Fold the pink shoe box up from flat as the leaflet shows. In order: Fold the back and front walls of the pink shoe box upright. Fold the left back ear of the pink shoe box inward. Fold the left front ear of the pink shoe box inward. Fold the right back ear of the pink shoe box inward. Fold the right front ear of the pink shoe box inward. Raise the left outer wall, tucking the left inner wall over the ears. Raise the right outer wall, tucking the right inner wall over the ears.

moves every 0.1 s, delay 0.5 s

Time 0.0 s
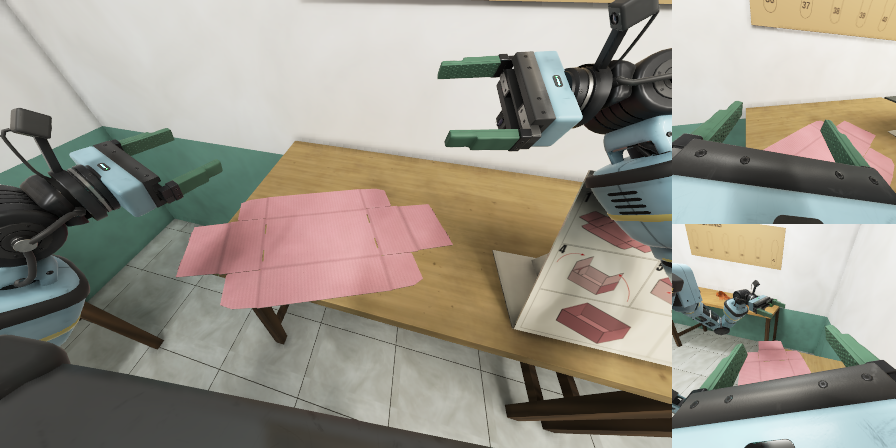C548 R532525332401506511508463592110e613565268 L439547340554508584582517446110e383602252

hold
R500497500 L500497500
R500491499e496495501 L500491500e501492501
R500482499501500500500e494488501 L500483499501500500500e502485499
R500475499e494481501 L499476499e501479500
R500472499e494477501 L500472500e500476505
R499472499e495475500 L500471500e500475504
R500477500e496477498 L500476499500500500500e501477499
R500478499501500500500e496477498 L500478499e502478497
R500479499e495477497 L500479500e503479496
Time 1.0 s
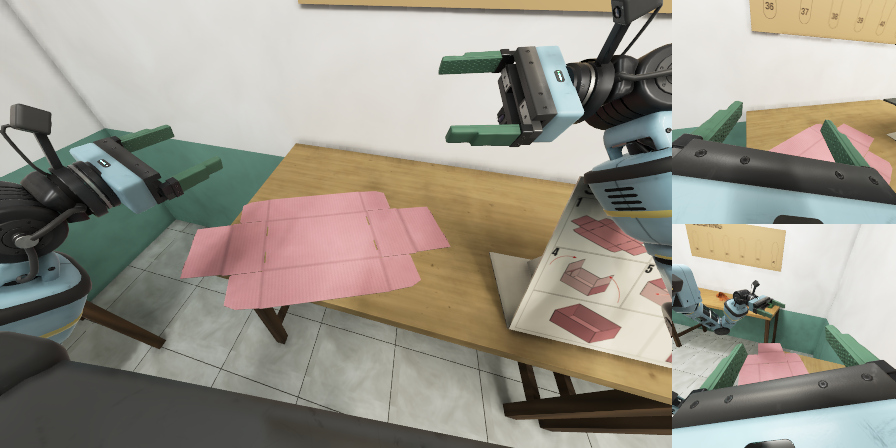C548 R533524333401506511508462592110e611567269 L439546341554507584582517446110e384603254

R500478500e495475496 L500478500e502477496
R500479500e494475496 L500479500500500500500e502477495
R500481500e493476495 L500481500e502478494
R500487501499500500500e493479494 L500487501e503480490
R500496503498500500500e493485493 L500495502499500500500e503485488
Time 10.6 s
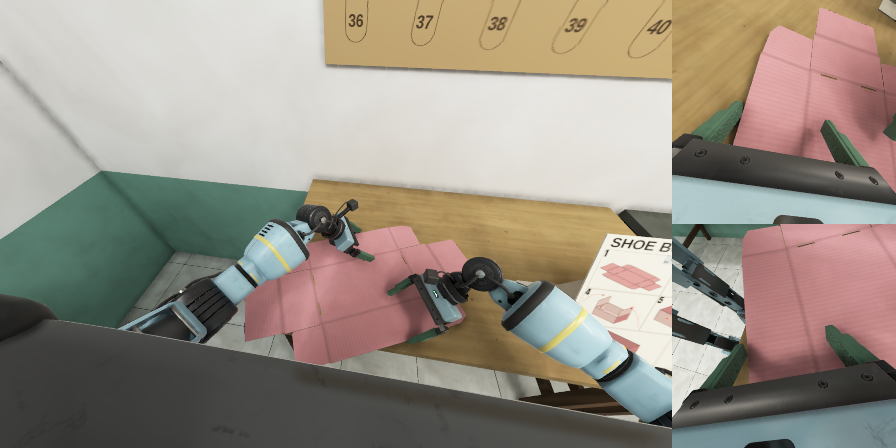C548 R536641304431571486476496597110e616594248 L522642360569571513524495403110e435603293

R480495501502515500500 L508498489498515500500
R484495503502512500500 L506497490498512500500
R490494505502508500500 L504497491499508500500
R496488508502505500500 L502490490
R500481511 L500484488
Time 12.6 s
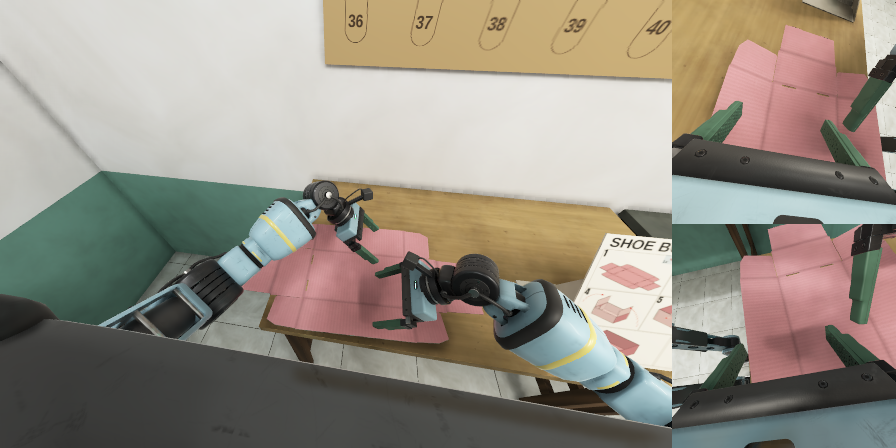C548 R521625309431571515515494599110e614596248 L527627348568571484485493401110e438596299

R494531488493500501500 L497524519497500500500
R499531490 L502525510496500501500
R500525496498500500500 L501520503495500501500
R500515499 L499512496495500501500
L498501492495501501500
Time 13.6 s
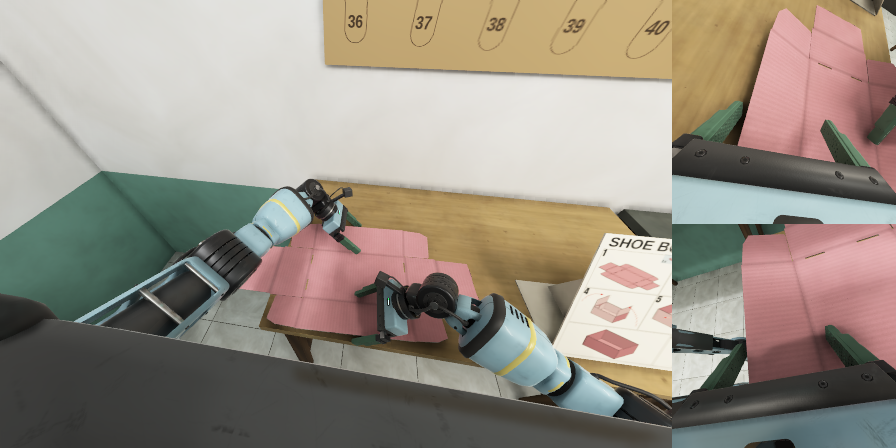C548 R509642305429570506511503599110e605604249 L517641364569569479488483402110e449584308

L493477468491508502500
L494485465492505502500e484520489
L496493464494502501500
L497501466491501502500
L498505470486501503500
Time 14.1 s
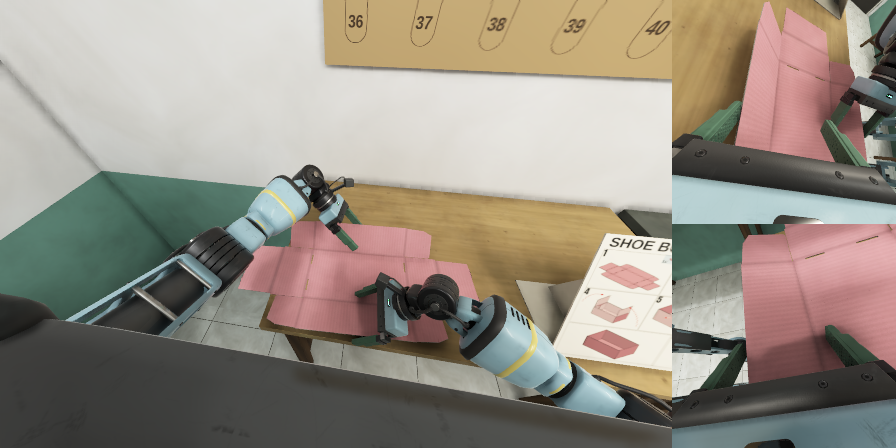C548 R509642305429570507511502599110e605604248 L515627356564567462479468408110e445583308

L499509477484501504500
L500512484486500504500
L500513490489500503500
L500513494492500502500
R501503499501500498500 L500511497
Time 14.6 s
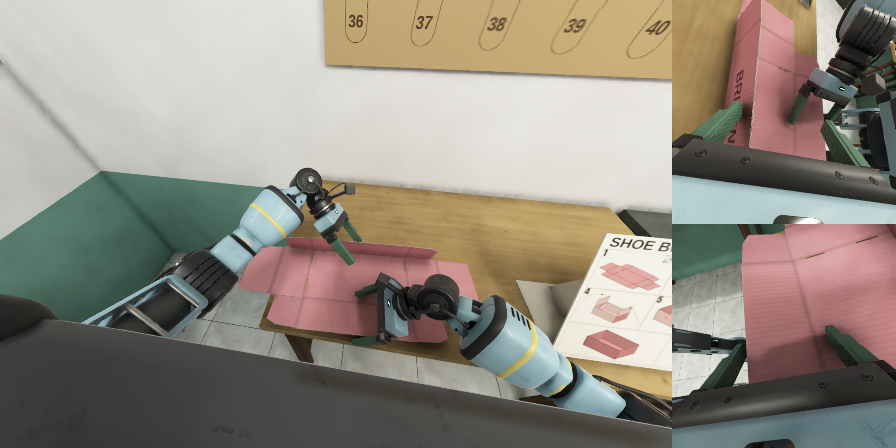C548 R509642305429570507511502599110e605604248 L512622337559563449475454415110e436593303

R501499499508500498500
R501494503513500498500 L500508498
R501488507516500498500
R502481510514502498500
R503473512510504498500 L500505500498500501500
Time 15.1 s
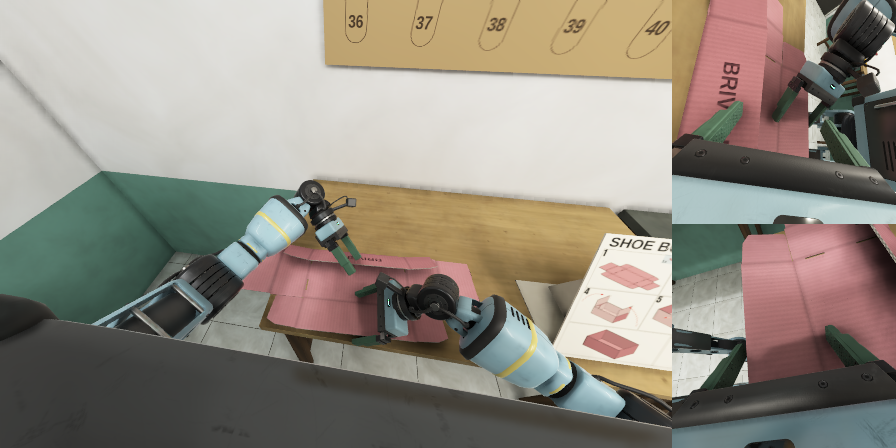C548 R509642305429570507511501599110e605604248 L512627331556554437478437425109e439595301

R505469516509506498500
R506468523509507499500
R506472530509507498500
R506476536510506498500
R506485539507504499500
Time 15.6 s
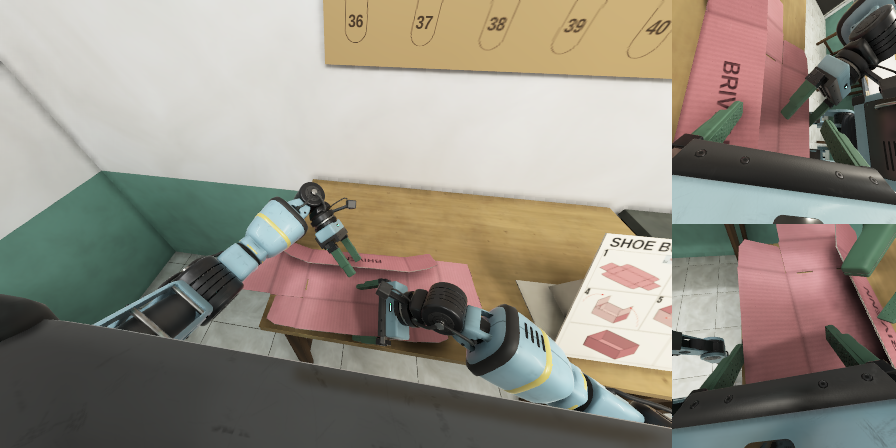C548 R510636307432569525513477597110e607604245 L511627330556554437477437426109e438595301

R506493540504502499500
R505502537502501499500
R504510533
R504515528
R503517522
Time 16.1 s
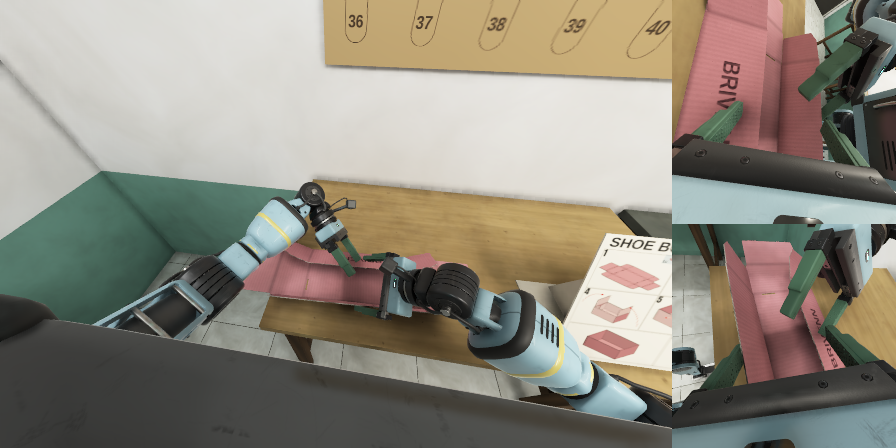C548 R513621320437565543522462590110e607602249 L511627331556554437477436426109e439595301

R502516515
R501515509
R501512505
hold
hold
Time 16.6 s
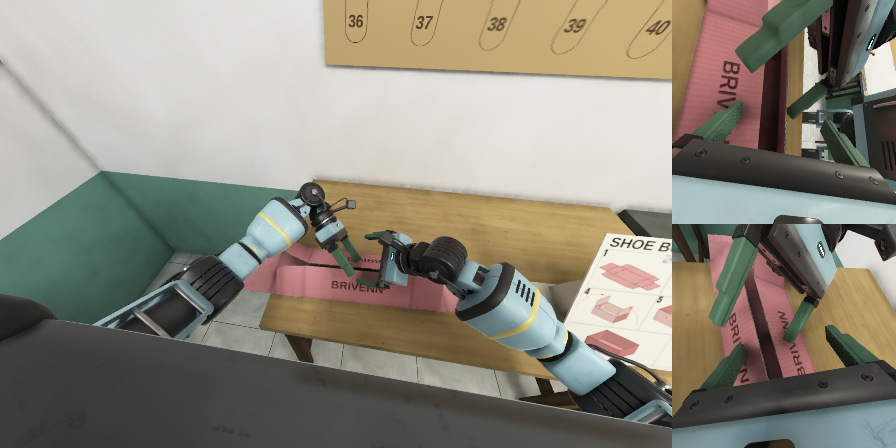C548 R515625338438565545522460589110e603600258 L511627330556554437477436426109e439595301

hold
hold
hold
hold
hold
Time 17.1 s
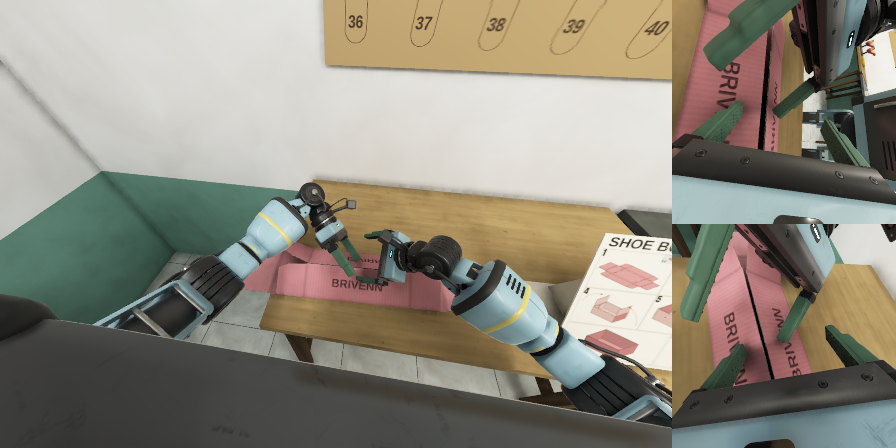C548 R515628341437564544523461589110e601600260 L511628331556554437478436426109e439595301

hold
hold
hold
hold
hold
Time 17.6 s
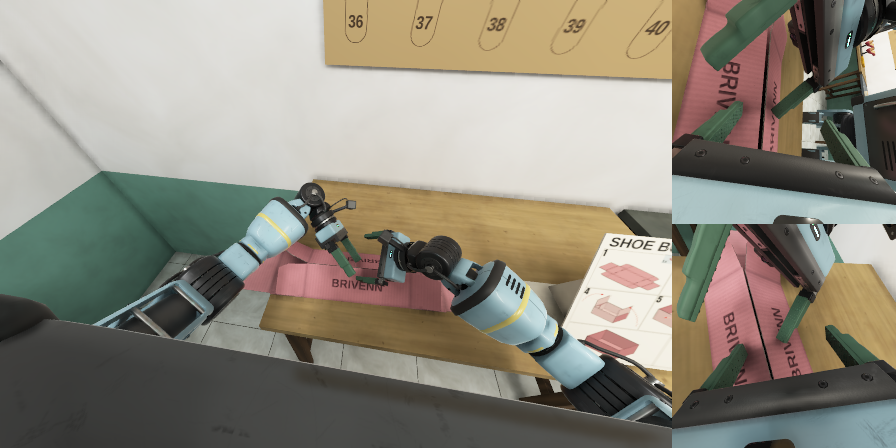C548 R515628341438564544523461589110e601601260 L511628331556554437478436426109e439595301

hold
hold
hold
hold
hold
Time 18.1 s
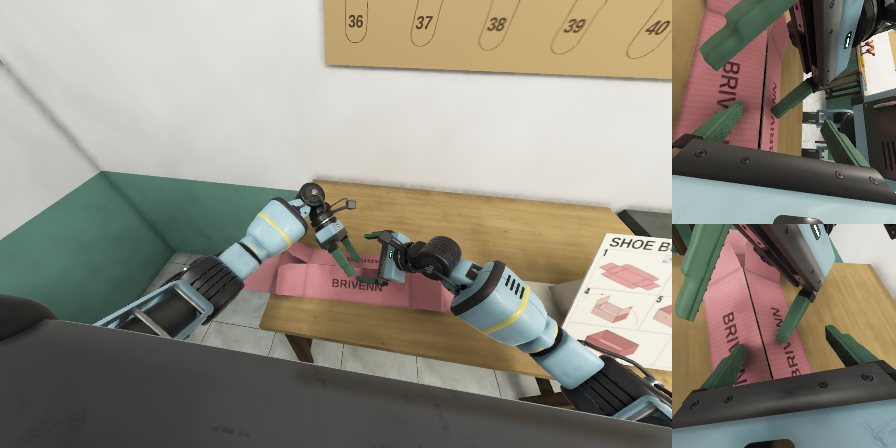C548 R515628341438564545523460589110e601601259 L511628330556554437477436426109e439595301

hold
hold
hold
R500495495 L501496505504500500500
R499486489 L501488510510500498500
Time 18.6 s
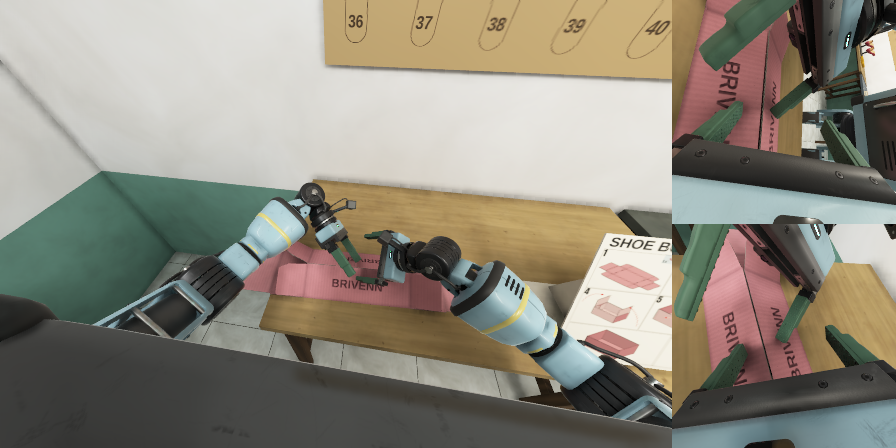C548 R515629341438564545523460589110e601601259 L511628330556554437477436426109e439595301

R498482482 L501485516514500496500
R498482476500501500500 L501487520515500496500
R501484470497504501500 L500489524515498496500
R508485470493506502486 L497490525515495496491
R522484477490508504500 L489487522514492497500e482504496
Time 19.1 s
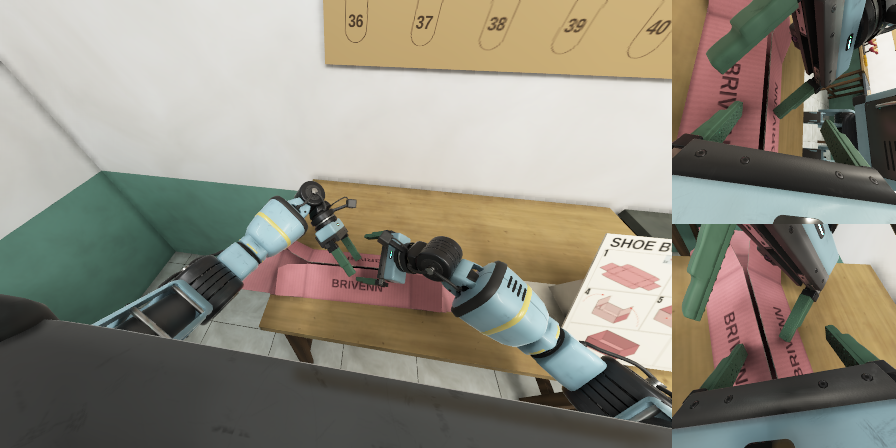C548 R515627339438565545523460589110e601601259 L512626331556556439477439424110e438595301

R536483487487510504478 L479484519512489498489
R544491499486508504500 L471489521510487499500
R546501509487504503481 L466495526509487500491
R547507514487502503500 L463501530507486501500
R545509514487502503490 L464502531506486502491
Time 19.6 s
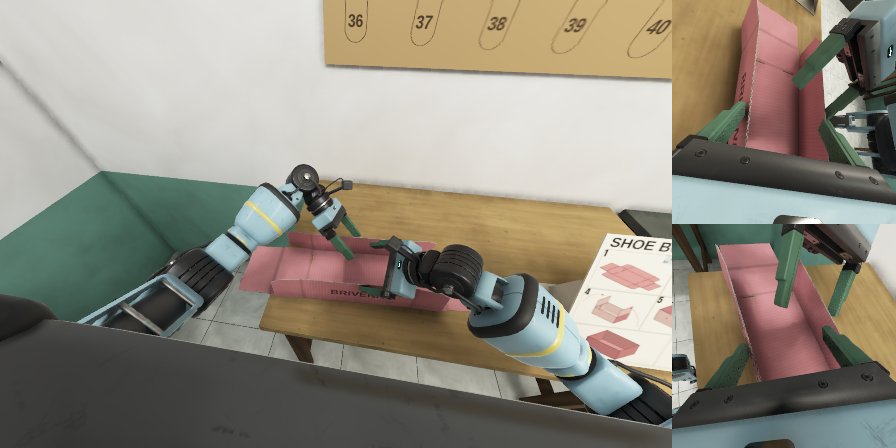C548 R517617326440566545529466590096e606600253 L511619343563566459478465409101e434592303

R542518510490502503500 L463504530506487503500
R538527506493501502500 L463503530507487502491e482500494
R532536501 L463504530507486502500
R524540498 L464503529506487502493
R515540498 L467503527506488502500
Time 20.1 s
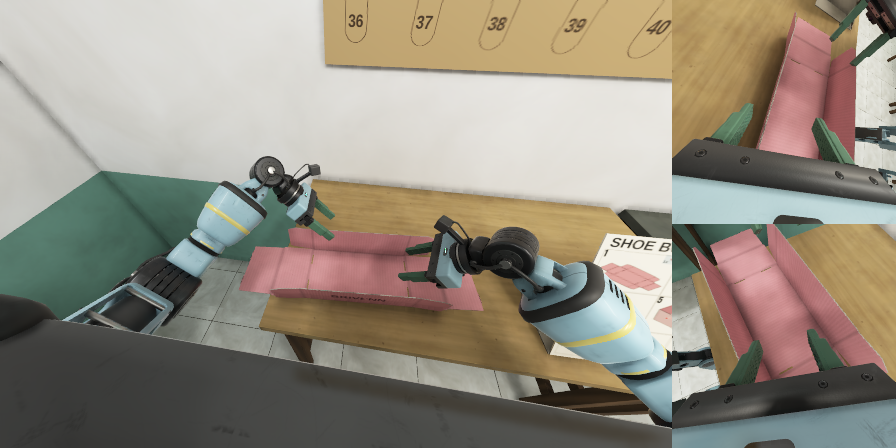C548 R539615327440572535540488591063e618592248 L496615355569571484498480402083e419594300

R509537499 L471503524505490502497
R504530499 L477503518504492501500
R501521499 L483501514503494501500
R500511500 L491501507502496501500
R500506500
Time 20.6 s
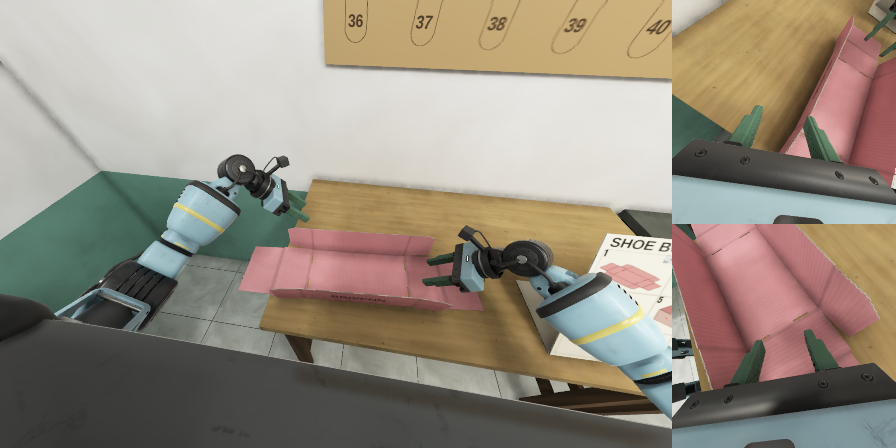C548 R558633330439574528541500591056e621591243 L474617373566574512525494403058e409593297

hold
hold
hold
hold
L501500501
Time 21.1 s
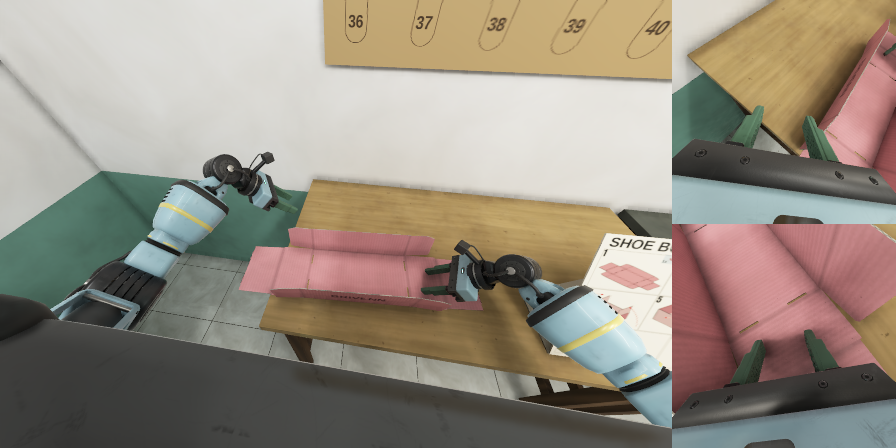C548 R560643330438573529542499591055e619595242 L465618380563574525536500407055e405592297

L501500502
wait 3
L500512501
L499524501
L499533501499499500500
L499535502500498500500
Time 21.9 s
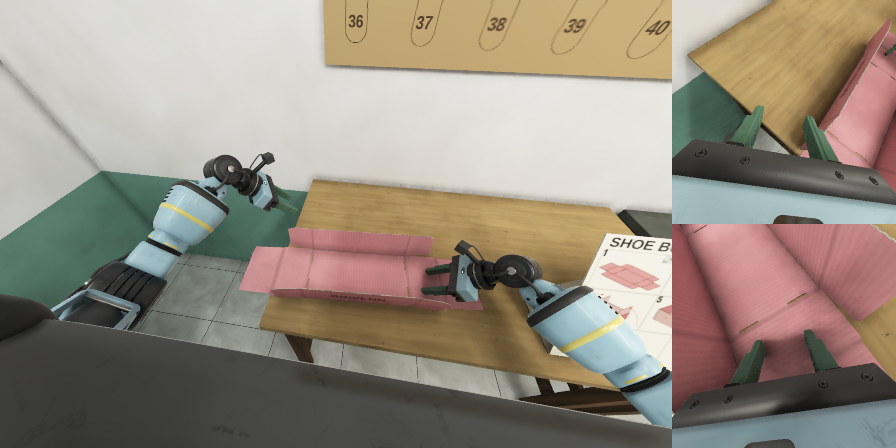C548 R560643330438573529542499591055e619595242 L466618380563574524536500407055e405592296

L498538501e509512494
L498535498
L498527481500504501500
L499517463500509501500
L502510457500513500500
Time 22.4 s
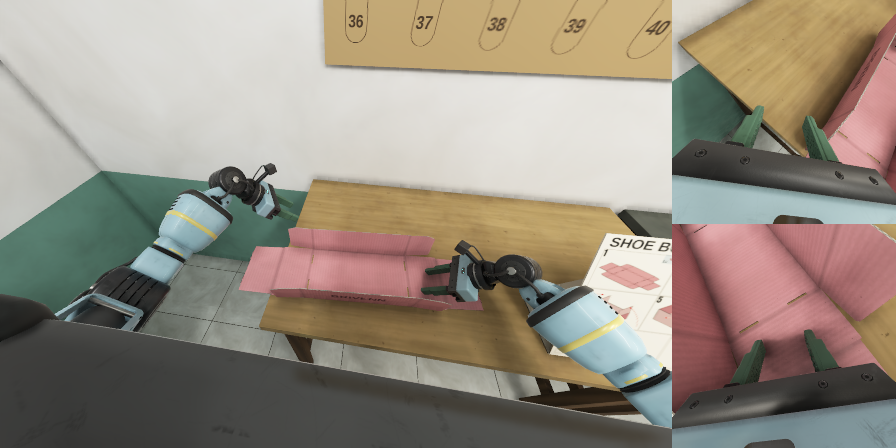C548 R560643330438573529542499591055e619595242 L465628381562574525537499407055e406594295

L510504460500516500500
L524500467500517500500
L536497473499516500496
L544490481499516500500e522501512
L546483490500515500483e528497518
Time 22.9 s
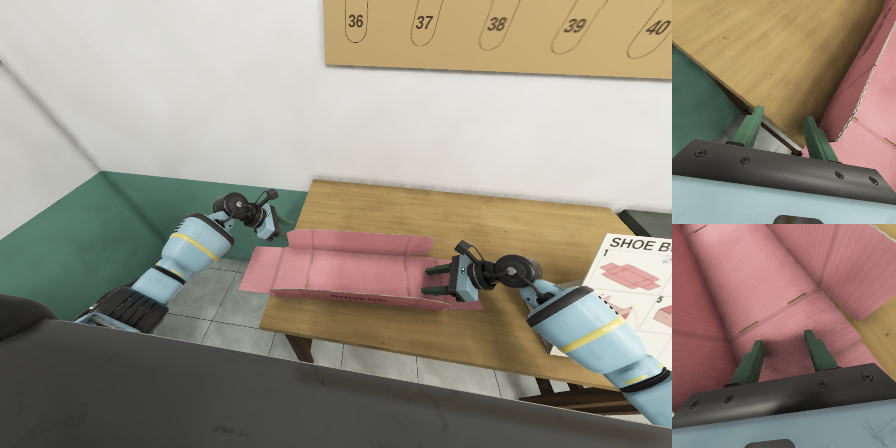C548 R560643330438573529542499591055e619595242 L464642370564574520530500405055e405600288

L541483498500510500500e526495518
L534488502499504500477
L522495505
L514498505
L507500503
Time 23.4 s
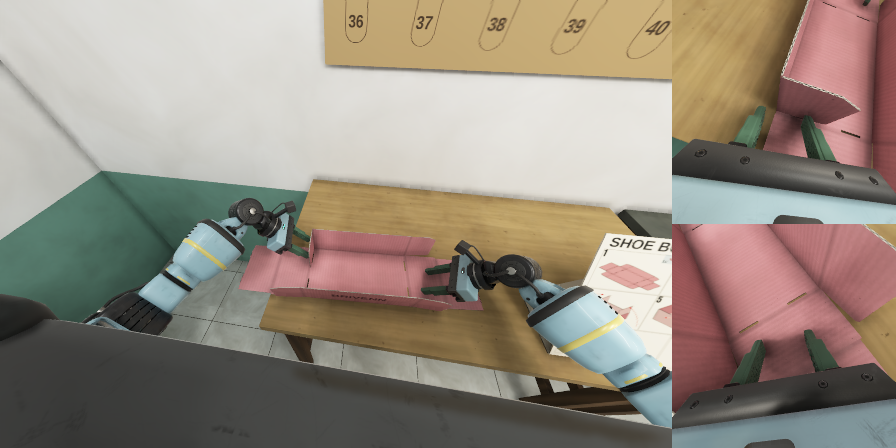C548 R560643330438573529542499591055e619595242 L478641356567574502503500400051e406603286

hold
L500501501
hold
hold
hold
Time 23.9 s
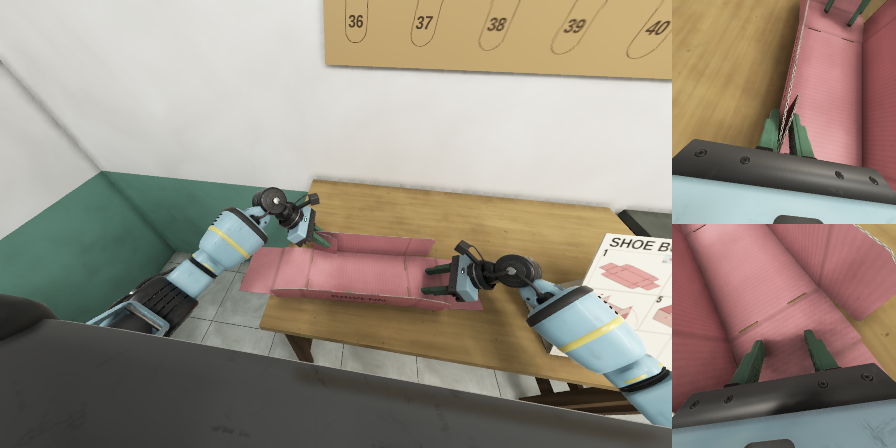C548 R560643330438573529542499591055e619595242 L494635356567574495494500400014e417601293

hold
L499501501
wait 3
L493489498500500500520
L486476494501500500537
L479466492
L475465488500500500524
L474472477499503500500
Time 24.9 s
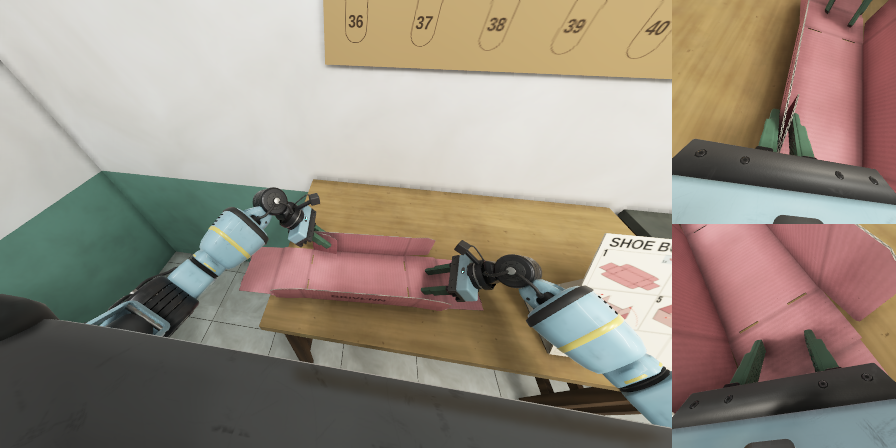C548 R560643330438573529542499591055e619595242 L494635356567574496494500400014e417601293

L475485464499506500500e471503480
L477495456500507500500
L478499453500507500500
L478501452499508500500
L479501452499508500500
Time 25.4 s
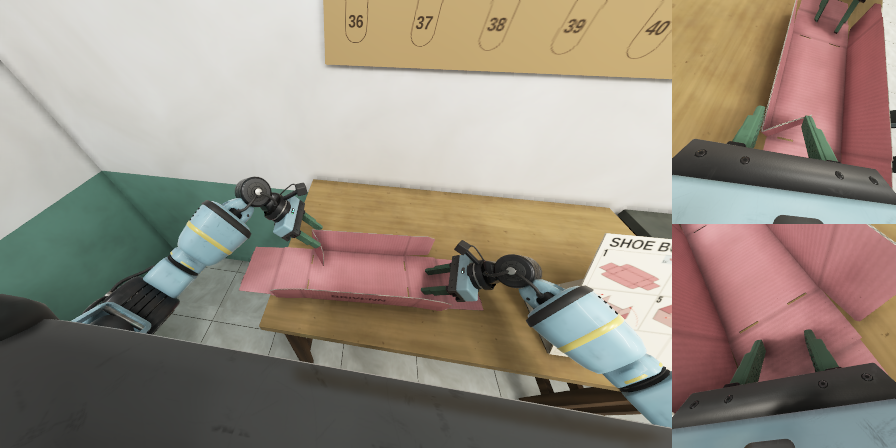C548 R560643330438573529542499591055e619595242 L485622352567574497494501400055e407598292

L479501452500508500500
L479502452500507500500e471494466
L478504452499507500500e471491463
L480509455499506500500e473488463
L487524469500500500500e482494465
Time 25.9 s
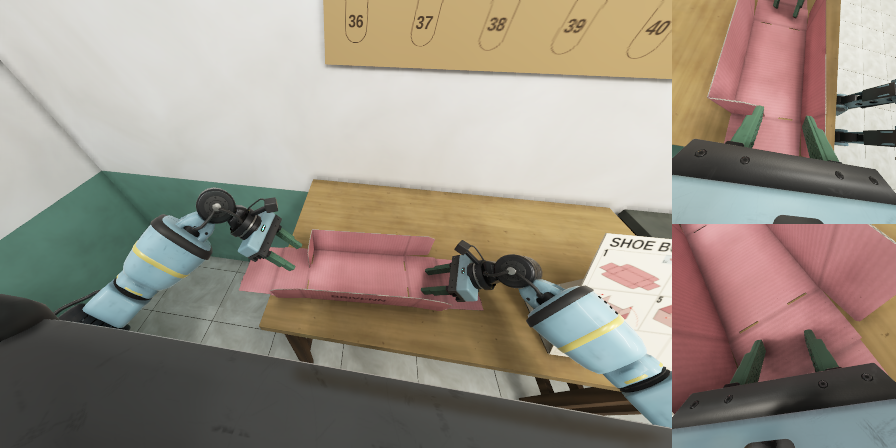C548 R560643330438573529542499591055e619595242 L472618329566575489482501402055e390599278

L495541484499494500500
L500547495499491500500
L502544503500490500504
L504532520500488500500
L507519537500487500508
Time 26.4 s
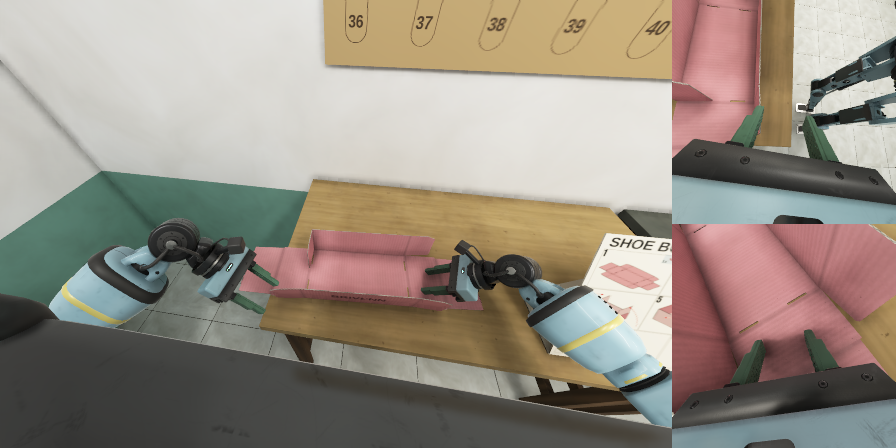C548 R560643330438573529542499591055e619595242 L460620304564575481470501404055e374594259

L510508542500491500500
L515502537
L525498530
L535495523500500500495e531515526
L541490512
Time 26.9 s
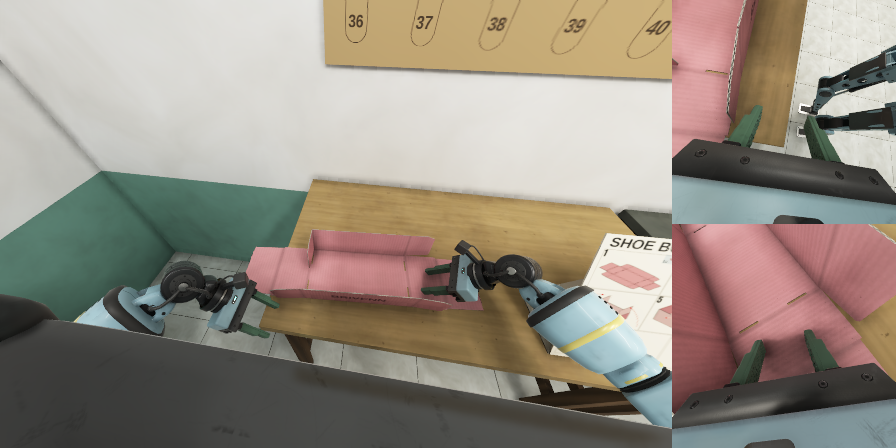C548 R560643330438573529542499591055e619595242 L460641302566574491486500401059e375599248

L543485503500500500479
L538485496
L531488493501500500470
L521494494
L513498496500500500500
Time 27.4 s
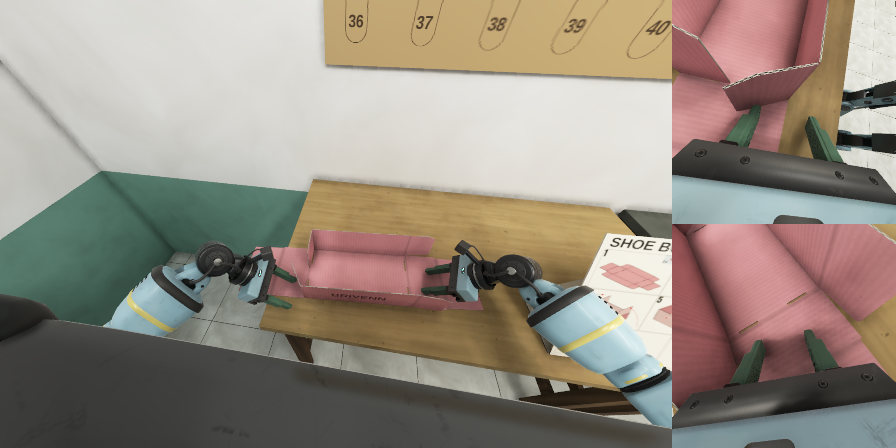C548 R560643330438573529542499591055e619595242 L471642320567574496494500400059e388607261

L506501499
L502501500
hold
hold
L496492504500500500515
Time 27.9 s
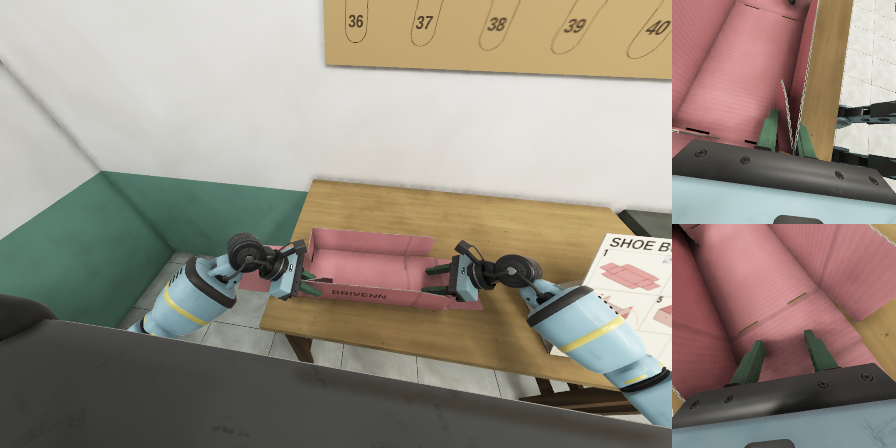C548 R560643330438573529542499591055e619595242 L488635319567574496494501400017e399611268

L491482508499500500531
L488475510
R500504499 L485473510500500500515e494492509
R501493500 L481474512500498500500
R502478501 L478476516500496500500
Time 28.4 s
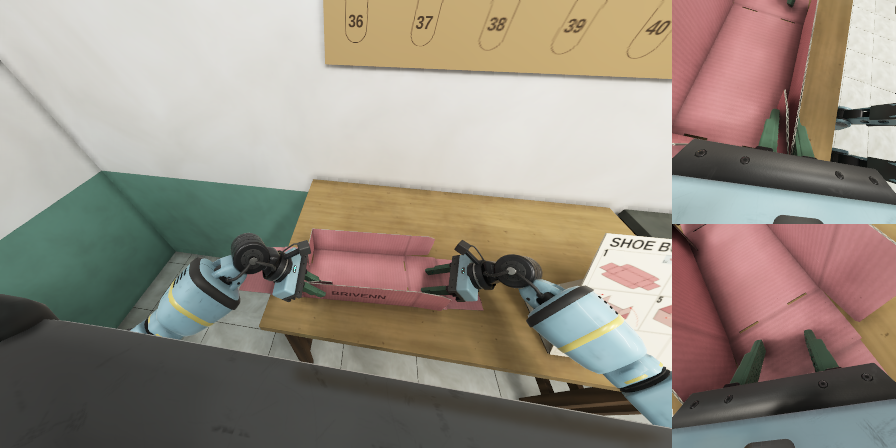C548 R560643330438573529542499591055e619595242 L490635318567574496494500400014e400611268

R503462503500499499500 L475486522500492500500
R504456504 L474498526500488500500
R505455509499500499500 L474507528499486500500
R507458517498501498500 L475512528500487500500
R508472530497503496500 L481522521500490500500
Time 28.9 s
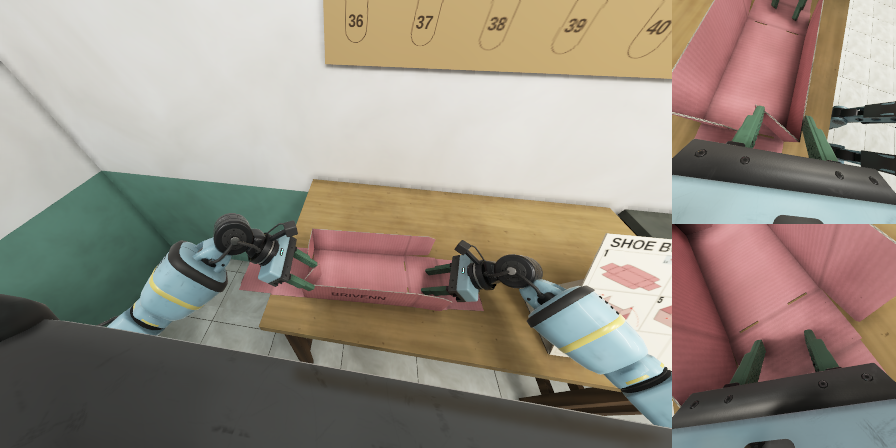C548 R560642330439574528542500591056e619594241 L483623323567574497495500400054e396607272

R508487541496505494500 L489532513500493500500
R508497547496506493500 L495536506
R508500549496506492500 L498535502e507510490
R508501547496506492500 L500531500
R508501543497506493500 L501526500
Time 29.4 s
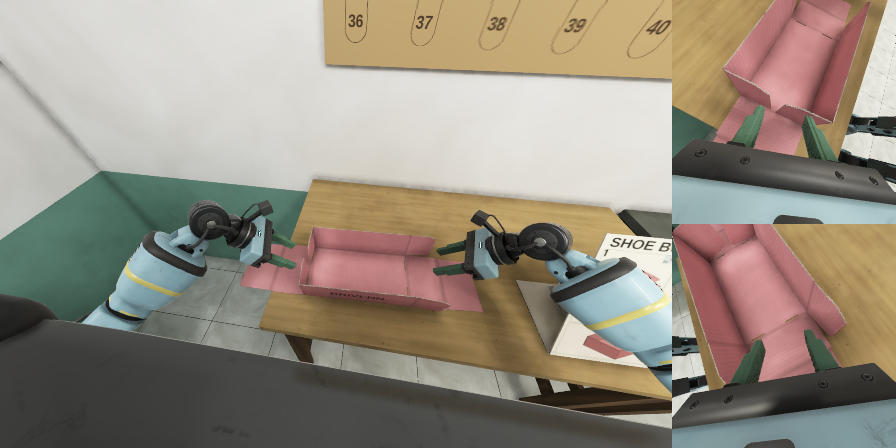C548 R563620334440576527541500591056e623586247 L470622337566574510516500401054e390604271

R507501536497505494500 L500520500
R506501529498504495500 L500516499
R503500516499502497500 L500509500
R501501505
R501502501
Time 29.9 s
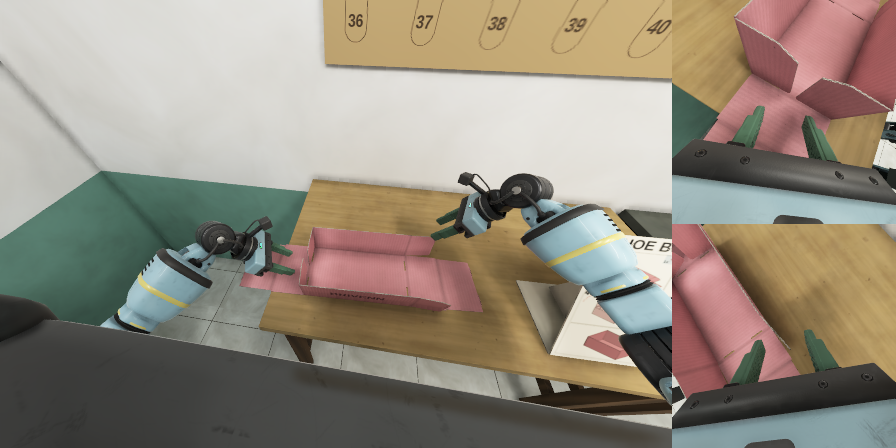C548 R567617358453584526550501586056e611580269 L467639340566574514522499402054e393608266

hold
hold
hold
R501511501
R501523501500501500500
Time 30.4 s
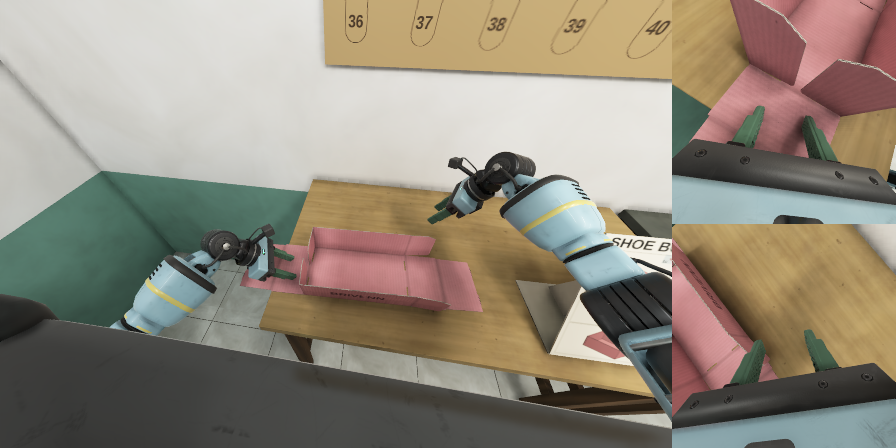C548 R569617371460588526555500584056e603574281 L467644340566574514521500402054e394609265

R501533500
R501536500500501499500
R502536500500502499500
R501534497500501500500
R498527482500496500500
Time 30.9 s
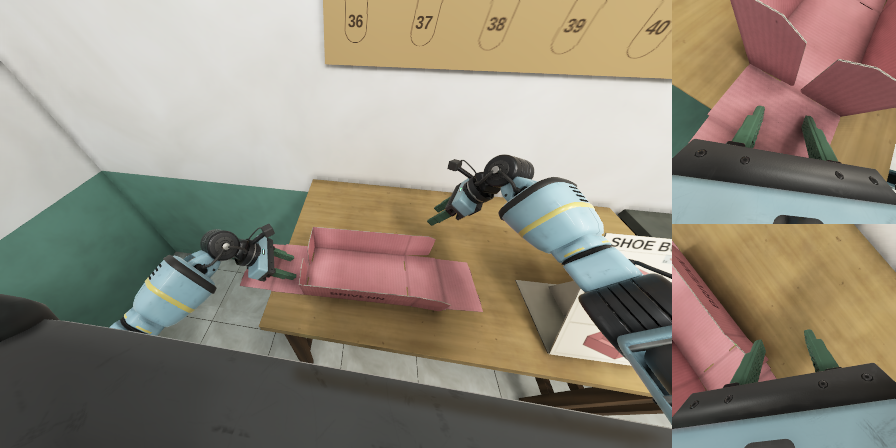C548 R570620371461588526555500583056e602575280 L467644340566574514521500402054e394609265

R493519466500491500500
R489509461500487500500
R482504465500484500500
R470500473500483500500
R460498480499483500495
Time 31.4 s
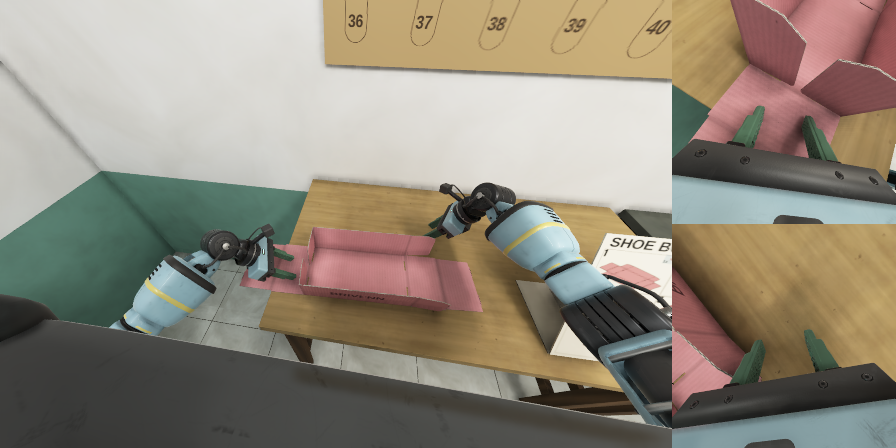C548 R570638369461588526556500583056e599581279 L467644340566574514521499402054e393609265

R453490490499484500500
R453483500499485500479
R459482507500490501500
R467487510500496501478
R479495510
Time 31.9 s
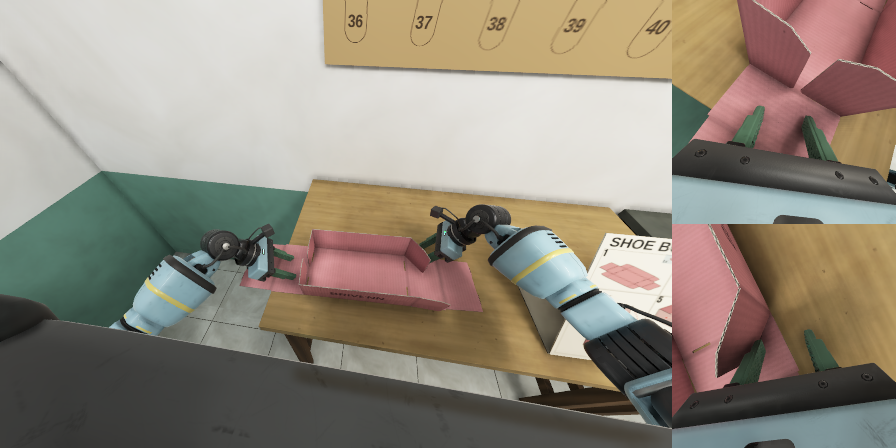C548 R559641351456588516533499595055e606587269 L467644340566574514521500402054e393609265

R486499508
hold
R499500502
hold
hold
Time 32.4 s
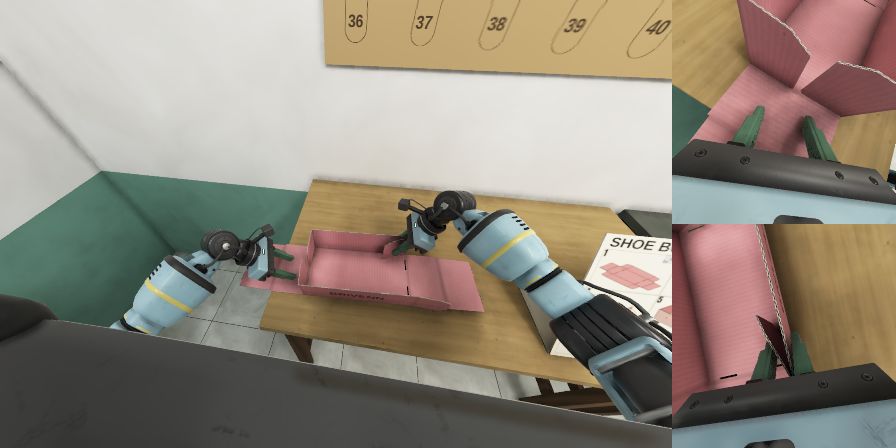C548 R539634352454588507515499599015e597586277 L467644340566574514521500402054e393609265

hold
hold
R501501502
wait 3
R507489495500501500518
R514476489500501500536e518497490
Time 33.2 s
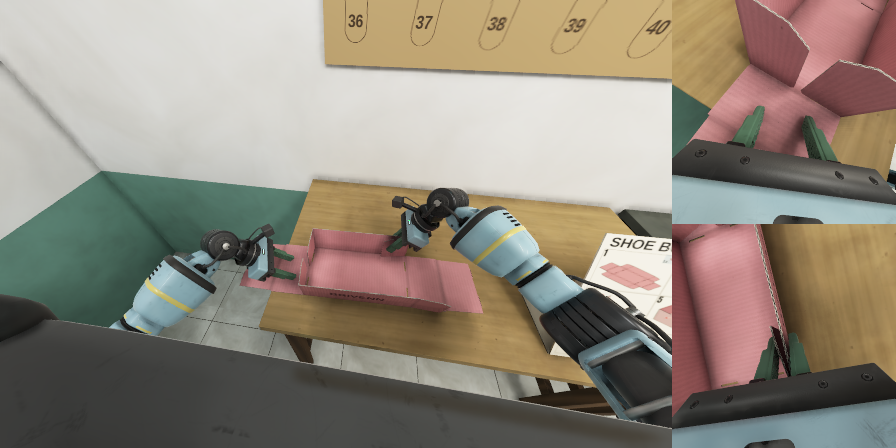C548 R536634354454588507515500599015e594585279 L467644340566574514521500402054e393609265

R521467486
R522465482499500500519
R521473471499498502500
R518483460500495505500
R515493452500493506500
R512497450499492507500
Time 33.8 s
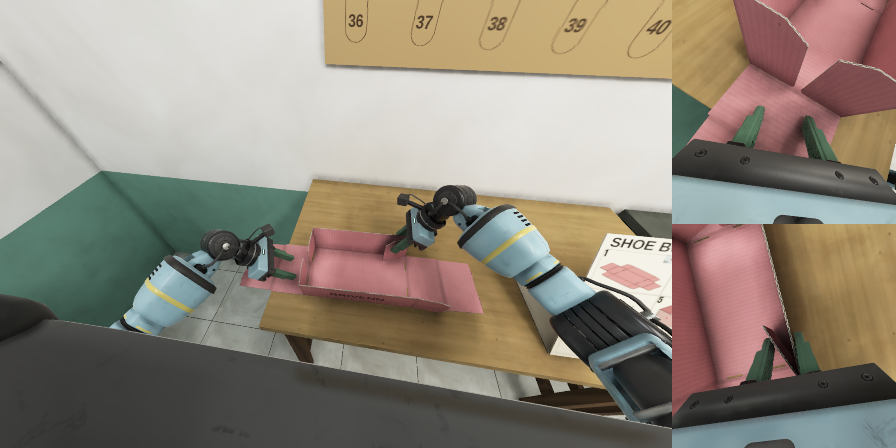C548 R540629352454588508516499599036e598585277 L467645340566574514521500402054e394609265

R511500448499492507500
R511501448500492507500
R511501448500492507500
R511501447499493507500
R511502449499493507500
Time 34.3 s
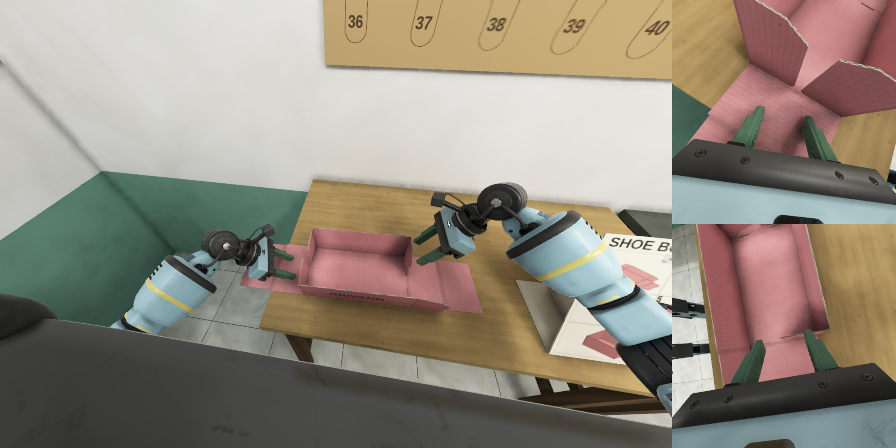C548 R549617337450586506512500599055e614583264 L467645340566574514521500402054e394609265

R511507452500494506500
R507523466500500504500
R502540482499506503500
R499548493499509501500
R498546502500510500504
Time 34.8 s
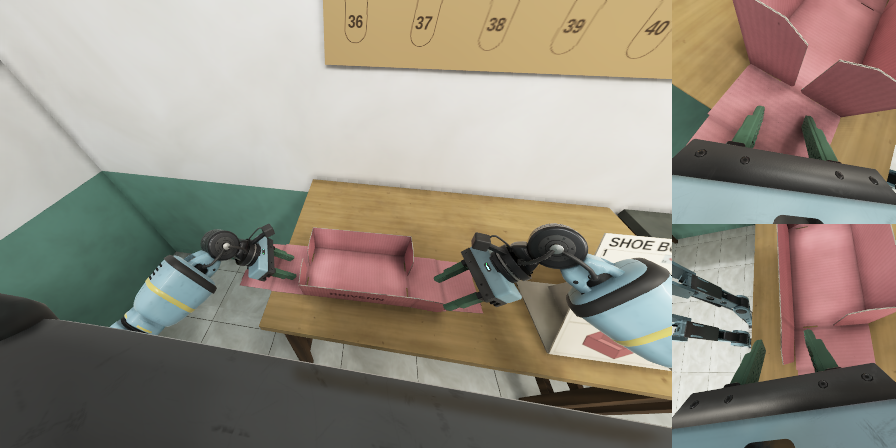C548 R556617309440580499498500600055e629581241 L467645340566574514521500402054e394609265

R500533520500512500500
R502520537500513500504
R499509543500509499500
R494503539
R482499534
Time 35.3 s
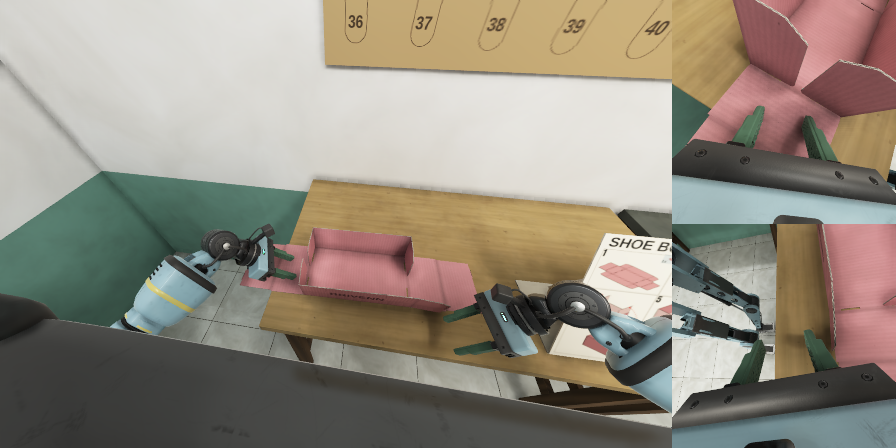C548 R559631290433574500500500600055e634578224 L467645340566574514521500402054e394609265

R470496530500500500495
R461490521
R459485513501500500480
R463485506
R468488501500500500471
